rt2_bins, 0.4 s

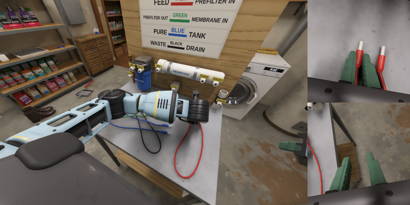R 466 -234 177, 57 -1 -82, -1 -100 0, 28. L 609 18 16, 60 3 -80, 5 -100 0, 11. Base. Head 27 43. Camera 205 38 443, 65 33 -68, 46 -89 0

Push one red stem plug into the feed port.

0 128 128 128 128 128 128 190 121 136 154 128 132 126 254 128 128 128 128 128
